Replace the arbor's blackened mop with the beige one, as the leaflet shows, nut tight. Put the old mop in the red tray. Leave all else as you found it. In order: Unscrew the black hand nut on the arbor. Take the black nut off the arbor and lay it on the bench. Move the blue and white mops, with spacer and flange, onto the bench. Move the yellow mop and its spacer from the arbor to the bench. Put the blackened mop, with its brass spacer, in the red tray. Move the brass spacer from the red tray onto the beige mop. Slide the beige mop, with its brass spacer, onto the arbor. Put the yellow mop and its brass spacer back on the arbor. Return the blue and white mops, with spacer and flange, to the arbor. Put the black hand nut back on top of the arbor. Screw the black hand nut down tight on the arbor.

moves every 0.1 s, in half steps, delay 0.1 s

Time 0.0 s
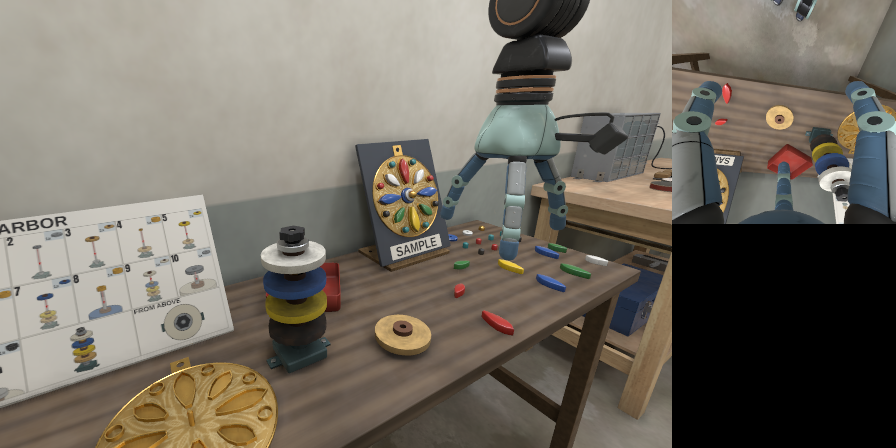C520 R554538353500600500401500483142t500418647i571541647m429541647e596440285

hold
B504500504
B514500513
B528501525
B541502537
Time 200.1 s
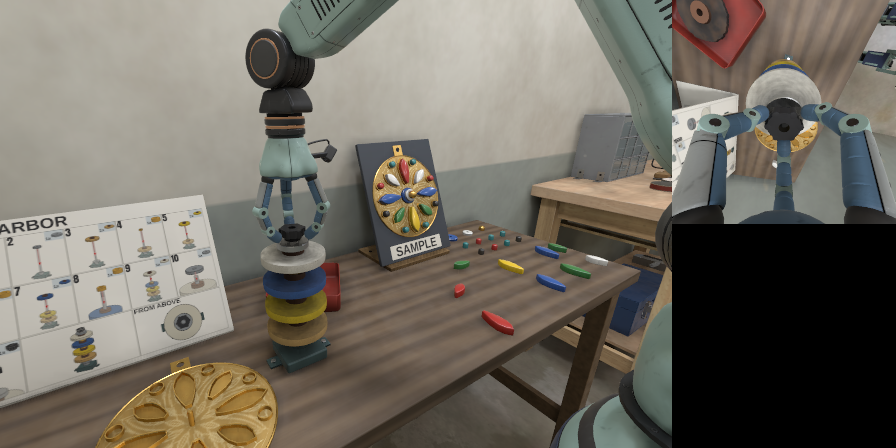C520 R480548378500600500526500403038t500474647i524514646m476513647e550449341

Ri501500500
Rt500512495i488492494m514492493
Rt500522490i477486486m525486485
Rt500525487i473484483m528484482
R502500500500508500500t500525487i472484482m528483481
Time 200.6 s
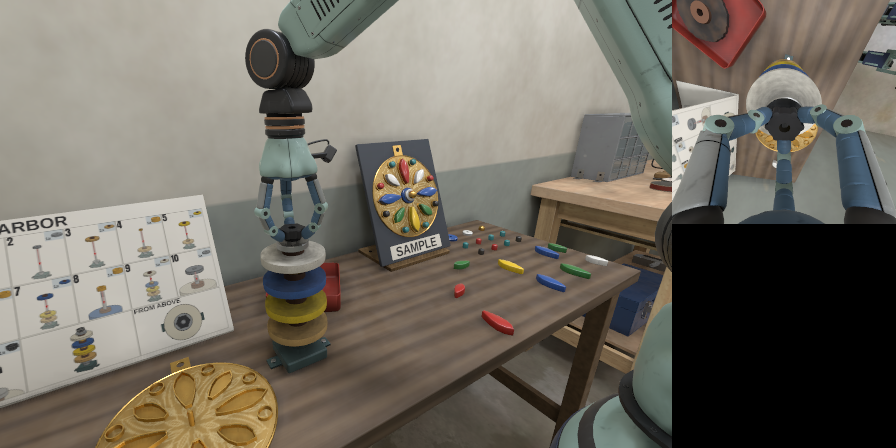C520 R480548378500600500526500403031t500477646i521513646m480512646e550449341

R502498498500548500500t500525487i471483482m529483481
R502498498500592500500t500528484i467480477m533480476
R500498498500610500500t500529483m533480475
R500498498500616500500
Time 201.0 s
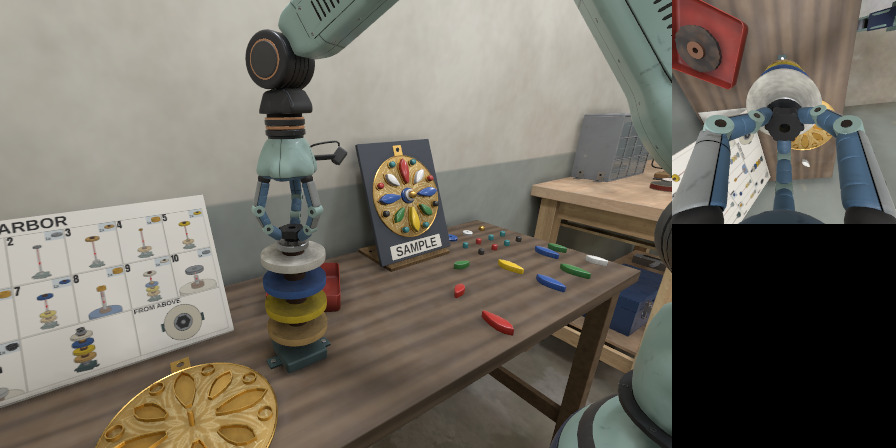C520 R480548378500600500469500405030t500477646i521512645m480511646e550449341

R500498498500616500500t500529484m533481476
R500498498500616500500
R500498498500616500500
R500498498500614500500
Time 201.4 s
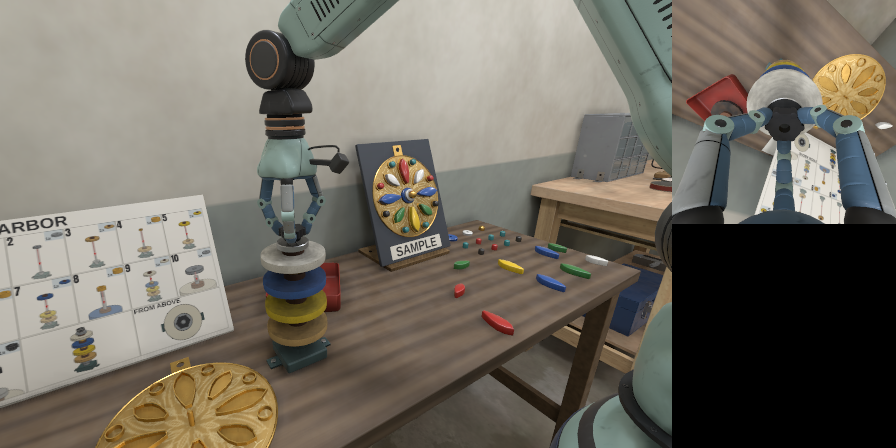C520 R480549378500600500412500452030t500477646i521513645m481511646e550449341

R500498496500618500500
R500498496500616500500
R498498498500616502500
R498498498500614502500
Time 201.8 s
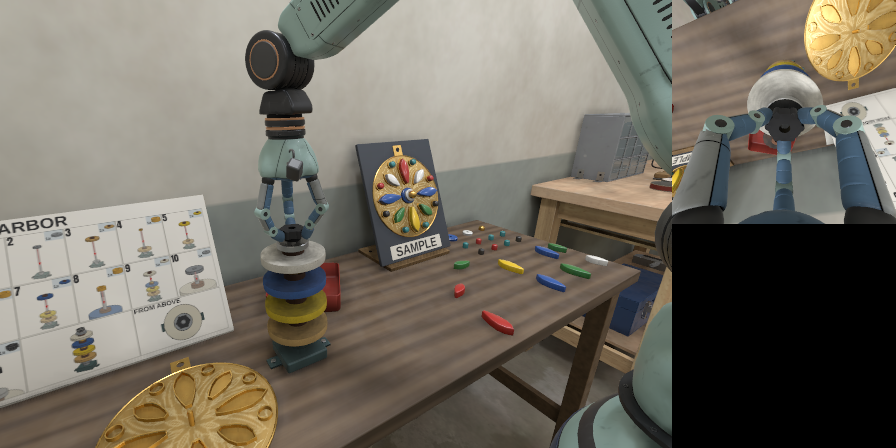C520 R481549378501600500407501537030t500477646i521513645m480511646e550449341

R498498498500616500500
R498498498500614500500
R498498498500614500500
R498498498500614500500
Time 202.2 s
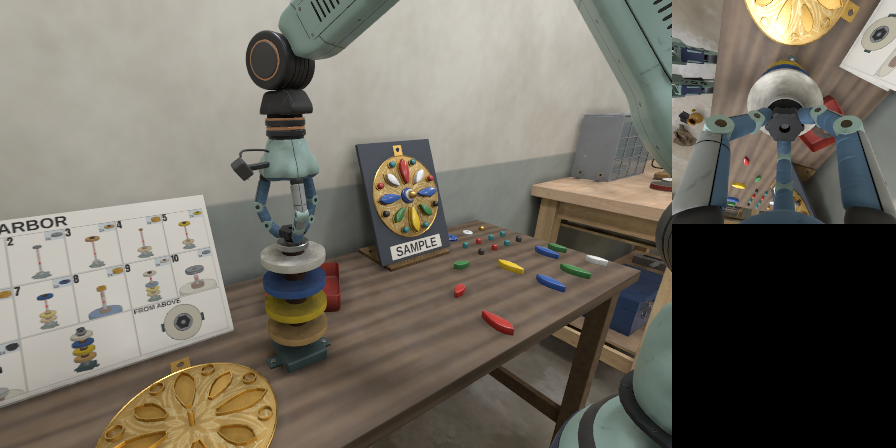C520 R481549378501600499479501598030t500477646i521513645m480512646e550449341

R498498500502614500500
R498498500502616500500
R498498500500614502500
R498498500500614502500
